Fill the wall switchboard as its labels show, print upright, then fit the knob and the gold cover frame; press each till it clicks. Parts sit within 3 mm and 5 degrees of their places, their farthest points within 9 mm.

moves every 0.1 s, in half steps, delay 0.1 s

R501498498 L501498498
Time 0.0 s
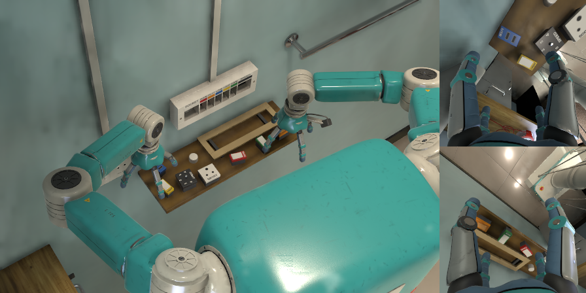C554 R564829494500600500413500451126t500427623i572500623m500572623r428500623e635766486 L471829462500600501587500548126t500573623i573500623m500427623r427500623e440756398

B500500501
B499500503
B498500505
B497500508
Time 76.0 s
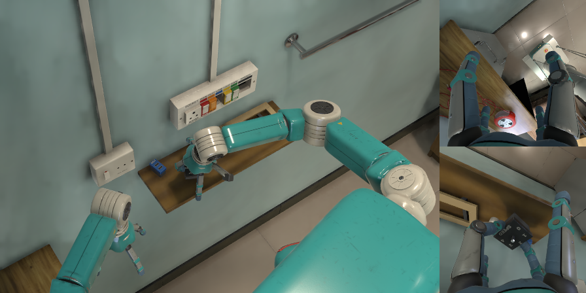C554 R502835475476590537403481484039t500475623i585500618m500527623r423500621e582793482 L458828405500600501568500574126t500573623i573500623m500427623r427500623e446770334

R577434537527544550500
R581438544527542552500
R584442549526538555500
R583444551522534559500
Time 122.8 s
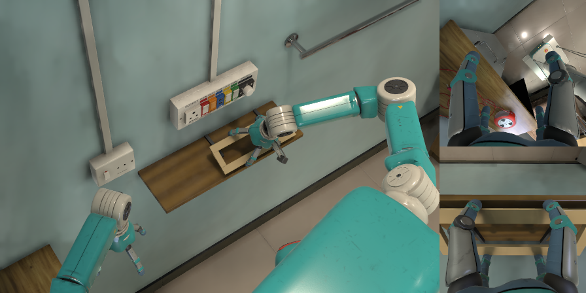C554 R540842503470585543407463508125t500430623i569500623m500568624r433500624e627782491 L458828405500600501568500574126t500573623i573500623m500427623r427500623e446769334

R475414472544500534500i447498499m501449499r550498499
R469410472544500534500i447498499m501449499r550498499
R464410475545500532500i447497499m501449499r550497499
R461414478545500530500i447497499m501449499r550497499
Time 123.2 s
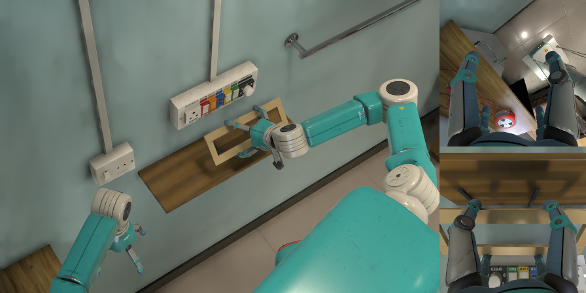C554 R534823497452557567419442492125t500430623i569500623m500568624r433500624e625784491 L458828405500600501568500574126t500573623i573500623m500427623r427500623e446769334

R456422485545500532500i447497499m501449499r550497499e455520497
R454432495543500531500i447497499m501449499r550497499e457518498
R457448506543500531500i447497499m502449499r550497499e464526494
R464468515543500531500i447497499m502449499r550497499e474530490
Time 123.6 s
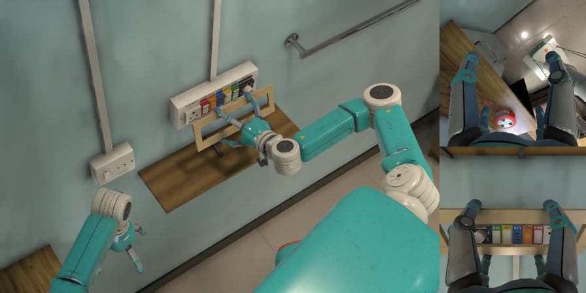C554 R523808497443520580434430471125t500430623i569500623m500568624r433500624e616789490 L458828405500600501568500574126t500573623i573500623m500427623r427500623e446769334

R476484518536500525500t500530504i447496499m502449499r550496499
R485492516526500518500i447496499m502450499r550496499
R491496508514500508500i447496499m502450499r550496499
Ri447496499m502450499r550496499
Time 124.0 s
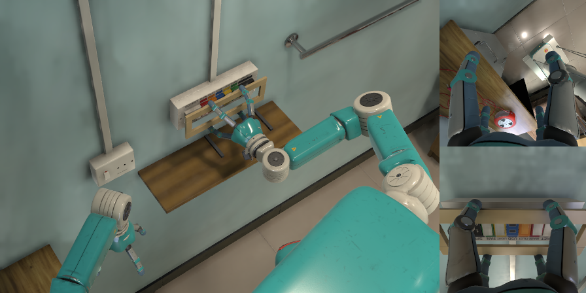C554 R519805500442496582444429457125t500430623i569500623m500568624r433500624e614793489 L458828405500600501568500574126t500573623i573500623m500427623r427500623e446769334

Ri447496498m502450499r550496499
Ri447496498m502450499r550496499
R502496501i446496498m502450499r550496499
R499498504i446495498m502450499r550495499
R496498505i446495498m502450499r549495499
R496498507i446495498m502450499r549495499
